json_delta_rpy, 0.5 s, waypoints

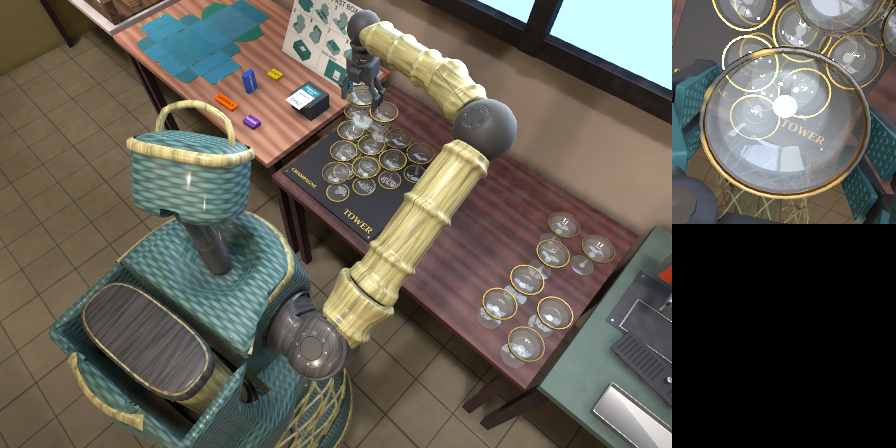R 740 124 360, -1 0 -100, 3 -100 0, 90. Base. Camera -116 -419 1279, 42 33 -85, 57 -82 -3

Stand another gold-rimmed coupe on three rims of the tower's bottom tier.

{"arm": {"position": {"x": 21.9, "y": 41.5, "z": -80.9}, "rotation": {"roll": 0.1, "pitch": -0.3, "yaw": -9.8}, "grip": 0.72}, "base": {"forward": -0.2, "left": 0.0, "turn_left": 0.0}}
